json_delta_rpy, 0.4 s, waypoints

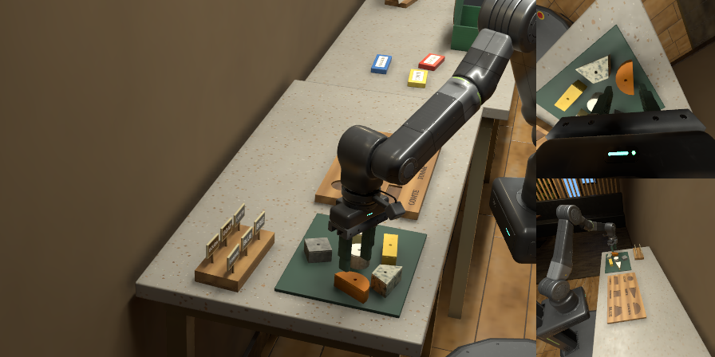R 553 369 80, -1 0 -100, 74 67 0, 47. Base. Camera 757 1748 991, -2 -88 -48, -100 1 3

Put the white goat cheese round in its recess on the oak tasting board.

{"arm": {"position": {"x": -5.5, "y": 1.9, "z": -0.5}, "rotation": {"roll": 0.0, "pitch": 0.1, "yaw": 0.0}}}
